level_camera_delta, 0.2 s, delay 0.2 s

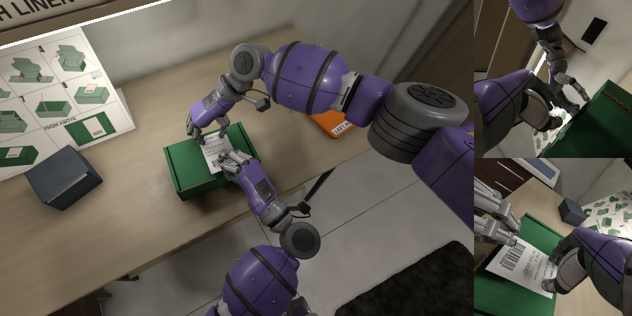R -73 515 339, -1 100 0, -95 -1 -30, 36, tips 15 21 125, 21 72 126, 4 72 125, -13 73 121. L -31 493 246, -71 46 53, 15 84 -51, 19, tips 15 -30 125, 24 -64 125, 6 -64 126, -10 -40 66. Base. Camera 1500, -1 88 47, 100 1 0

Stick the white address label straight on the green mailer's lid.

R501490500500500500498t498503500i500500500m500502500r500500500 L489488469500500500529t500515500i500485500m500485500r500500500 B500500500
